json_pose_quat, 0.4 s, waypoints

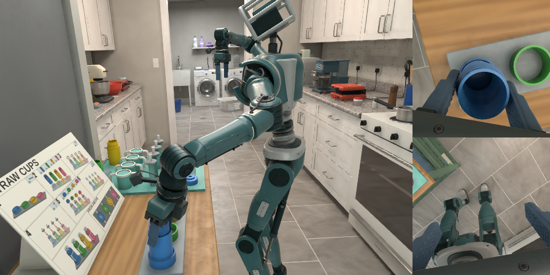R 316 -156 371, 0 0 -100, 0 -100 0, 110. L 147 779 89, 31 0 -95, 0 -100 0, 57. Base. Camera -205 1281 522, 38 -87 -30, -92 -39 -3
{"right": {"position": [0.316, -0.156, 0.371], "rotation": [0.001, -1.000, 0.000, 0.001], "gripper": 0.110}, "left": {"position": [0.147, 0.779, 0.089], "rotation": [0.001, 0.988, 0.000, 0.157], "gripper": 0.057}, "base": [0.000, 0.000, 0.000]}

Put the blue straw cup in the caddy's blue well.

{"left": {"position": [0.147, 0.779, 0.087], "gripper": 0.072}}
